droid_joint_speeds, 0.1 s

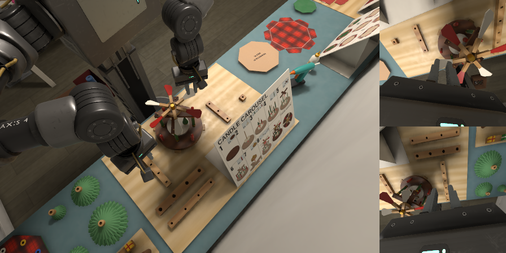R joints 107 43 -106 114 -82 9 162, 482 -299 311, 0 0 -100, -4 -100 0, 26. L joints 109 -2 -112 110 -62 11 -15, 416 3 275, 0 0 -100, -60 -80 0, 17. Torso joints 823. Base. Camera 712 -303 877, -31 28 -91, 77 63 -7

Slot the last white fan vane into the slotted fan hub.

[0.02, -0.03, 0.01, -0.02, -0.02, 0.03, 0.01, 0.76, 0.10, 0.62, -0.18, 0.38, 0.05, -0.08, -0.31, 0.85, -0.010, 0.000, 0.000, 0.00]
